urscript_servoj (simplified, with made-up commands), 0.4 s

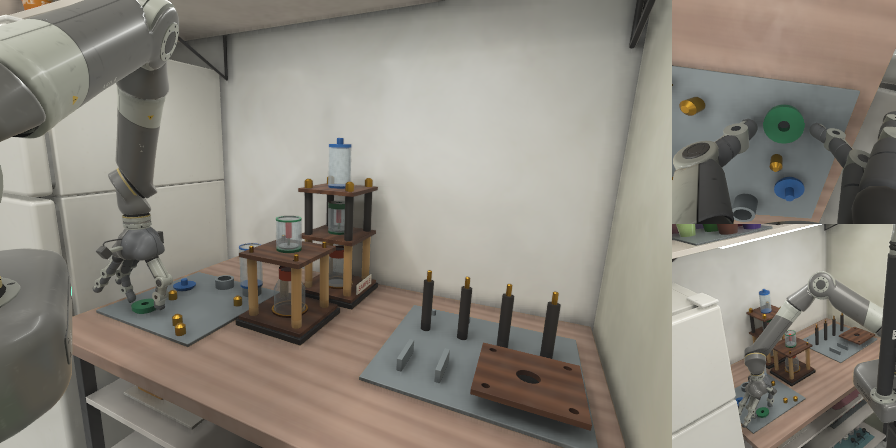R joints -45 55 31 93 -51 51 -42, 292 543 42, 0 0 -100, -53 85 0, 72, tips 0 -49 176, 30 125 157, 0 46 178, -30 125 157. Torso joints 801. Base. Camera 187 -419 417, 56 80 -21, 82 -57 2
servoj([-0.7798, 0.9540, 0.5397, 1.6207, -0.8872, 0.8825, -0.7323])
rq_move(135)
set_thumb([0.000, -0.049, 0.176])
set_index([0.030, 0.125, 0.157])
set_middle([0.000, 0.046, 0.178])
set_ring([-0.030, 0.125, 0.157])
set_torso([0.801])
set_base([0.000, 0.000, 0.0000])

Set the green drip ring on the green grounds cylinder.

servoj([-0.7813, 0.9572, 0.5373, 1.6226, -0.8888, 0.8751, -0.7267])
rq_move(134)
set_middle([0.000, 0.047, 0.178])
set_ring([-0.030, 0.124, 0.157])
set_base([0.000, 0.000, 0.0004])
